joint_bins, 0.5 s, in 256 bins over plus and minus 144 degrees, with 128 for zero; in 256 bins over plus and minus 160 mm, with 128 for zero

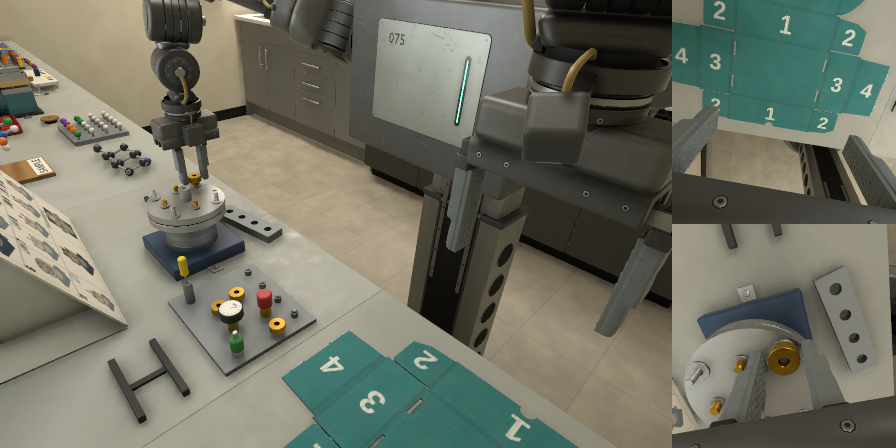R joints 120 48 -125 131 -68 7 78, 409 -325 140, 0 0 -100, -100 0 0, 31. L joints -26 139 40 121 -67 38 157, 424 346 323, 0 0 -100, 0 -100 0, 110. Torso joints 751. Base. Camera 697 438 517, -56 -63 -53, -76 65 3

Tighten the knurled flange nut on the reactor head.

128 128 127 128 129 128 71 73 128 128 128 128 128 128 128 255 129 128 128 128
